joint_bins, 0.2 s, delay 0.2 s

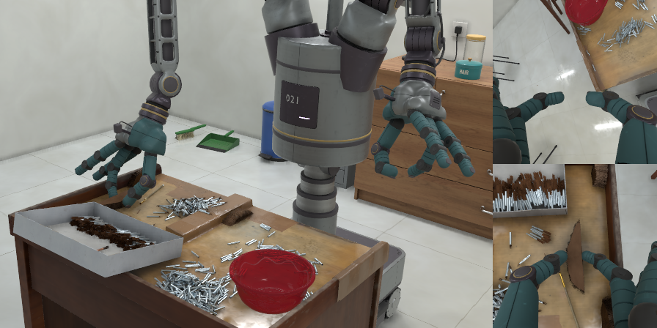R joints 1 65 -11 108 17 -26 64, 752 -208 33, 50 -3 -86, -1 -100 3, 33, tips 0 -33 233, 37 165 206, 0 28 236, -37 165 206. L joints 5 33 -43 136 -34 -31 61, 522 536 225, 50 18 -85, -33 -86 -38, 45, tips 0 38 208, 37 -164 207, 0 -35 211, -37 -164 207. Torso joints 172. Camera 1824 1073 757, -74 -57 -35, -62 78 3

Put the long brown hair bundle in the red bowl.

128 128 128 128 128 128 128 18 128 131 127 128 122 133 128 123 127 128 122 133 128 128 128 128 128 128 128 57 128 128 128 128 128 128 128 128 128 128 128 128 128
